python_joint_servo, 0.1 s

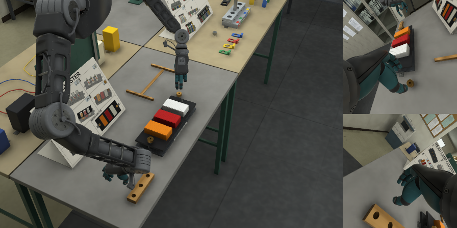R joints 11 56 -64 84 -95 75 21, 185 -332 82, -4 23 -97, -99 15 8, 44, tips 15 17 124, 24 77 125, 6 77 125, -10 40 66. L joints -5 54 -40 87 96 -39 -90, 301 300 90, 1 -1 -100, -20 98 -1, 54, tips 15 -12 124, 24 -81 125, 6 -81 125, -10 -40 66. Torso joints 651. Base. Camera 587 -1222 1280, -15 73 -67, 98 20 0
right.servo_j([0.194, 0.973, -1.117, 1.474, -1.653, 1.310, 0.367])
right.gripper.move(0.044)
right.move_thumb(0.015, 0.017, 0.124)
right.move_index(0.024, 0.077, 0.125)
right.move_middle(0.006, 0.077, 0.125)
right.move_ring(-0.010, 0.040, 0.066)
left.servo_j([-0.094, 0.942, -0.691, 1.523, 1.669, -0.680, -1.569])
left.gripper.move(0.054)
left.move_thumb(0.015, -0.012, 0.124)
left.move_index(0.024, -0.081, 0.125)
left.move_middle(0.006, -0.081, 0.125)
left.move_ring(-0.010, -0.040, 0.066)
torso.move(0.651)
base.move(0.000, 0.000, 0.000)

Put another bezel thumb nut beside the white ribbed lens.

right.move_thumb(0.015, 0.018, 0.124)
right.move_index(0.024, 0.076, 0.125)
right.move_ring(-0.010, 0.040, 0.065)
left.servo_j([-0.096, 0.888, -0.683, 1.441, 1.685, -0.660, -1.610])
left.gripper.move(0.055)
left.move_thumb(0.015, -0.011, 0.124)
left.move_middle(0.006, -0.082, 0.125)
